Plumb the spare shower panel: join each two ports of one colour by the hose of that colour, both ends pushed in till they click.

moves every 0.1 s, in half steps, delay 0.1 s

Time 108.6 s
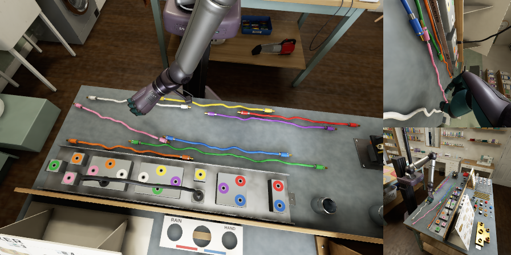C566 R448647336433567532457500410011t515528625i515565625m506543575r490540566l479539560e524528349

B500497500
B500488500
R495500503 B500476500
B500463499
B499452499
B499444499
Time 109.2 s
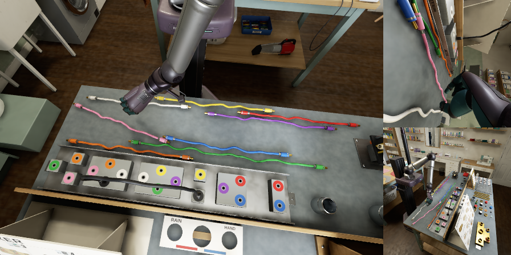C566 R439647338433567532457500410011t515528625i515565625m506543575r490540566l479539560e515528350

B499439500
B500437500
B499437499
B499440499
B499445499
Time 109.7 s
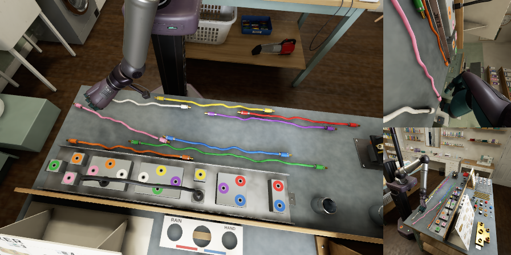C566 R406647342433567532456500410011t515528625i515565625m506543575r490540566l479539560e482528354

B500454500
B500464500
B500476500
B500488499
hold
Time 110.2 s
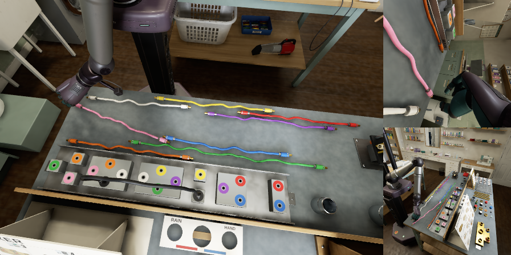C566 R383648345433567532456500410011t515528625i515565625m506543575r490540566l479539560e459528357

hold
hold
hold
hold
R502516500498498502500
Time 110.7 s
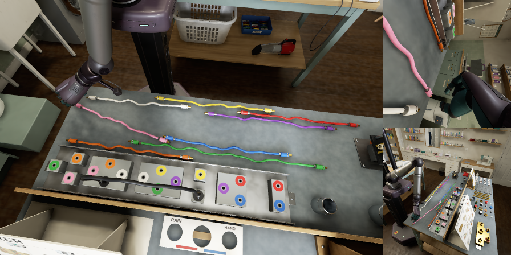C566 R383647345433567532456500410011t515528625i515565625m506543575r490540566l479539560e459528357

R504534501493496505500
R506552499490496506500
R506558499490496506500
R504552501
R502540502
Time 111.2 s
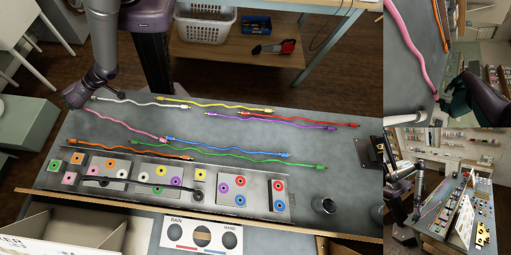C566 R383655345431566528458495409011t515528625i515565625m506543575r490540566l479539560e460537353

R499522504
hold
R500502502
hold
Rt500506500i500495500
Rt501506500
